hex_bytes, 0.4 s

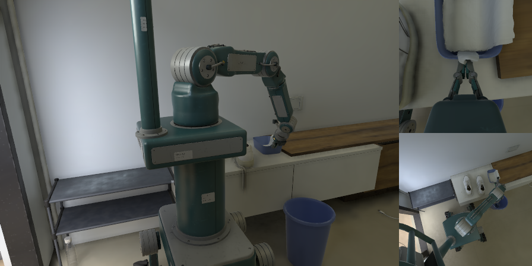R 383 494 1369, -13 77 63, 98 -1 21, 0. Base. Camera 1052, -1 29 96, 100 3 0

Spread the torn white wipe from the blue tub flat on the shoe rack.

A6A80B656800800800FFF800800800
